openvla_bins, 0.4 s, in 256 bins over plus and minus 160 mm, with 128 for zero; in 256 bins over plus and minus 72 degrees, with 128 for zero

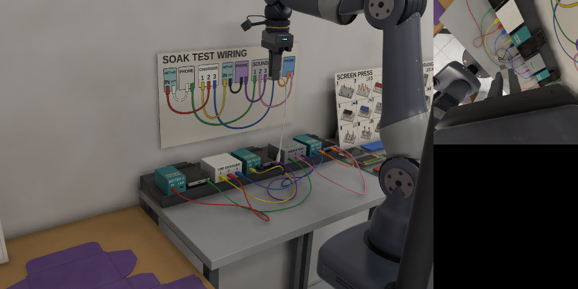R 163 -198 1165, -1 93 36, -25 -35 90, 15. Base. Camera 591, 1 -94 -35

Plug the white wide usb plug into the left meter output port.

128 127 127 128 128 128 0 128 128 128
